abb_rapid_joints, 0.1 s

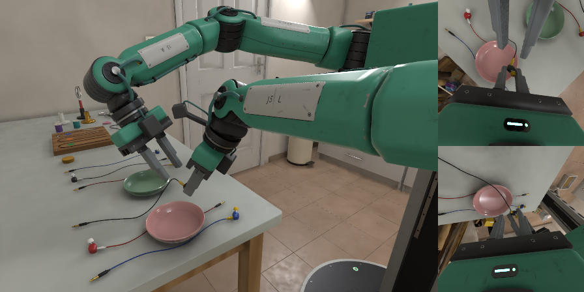R joints 102 19 -121 60 -40 89 -91, 662 -134 124, -46 22 -86, -78 -56 28, 30. L joints 89 12 -98 94 66 -61 52, 621 -109 85, 38 -31 -87, -61 -79 1, 20. Torso joints 576. Camera 714 341 358, -30 -88 -37, -94 33 -1
T_ROB_R: MoveAbsJ [102.2,19.0,-121.4,60.3,-39.9,89.3,-91.3], vmax, fine, tool0;
T_ROB_R: g_MoveTo 30.2;
T_ROB_L: MoveAbsJ [88.9,12.1,-98.5,93.7,65.7,-60.9,51.8], vmax, fine, tool0;
T_ROB_L: g_MoveTo 19.6;
Set_torso [576.4];

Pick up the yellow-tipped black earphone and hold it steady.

T_ROB_R: MoveAbsJ [102.1,19.1,-121.4,60.5,-39.9,89.2,-91.3], vmax, fine, tool0;
T_ROB_R: g_MoveTo 15.2;
T_ROB_L: g_MoveTo 0.3;
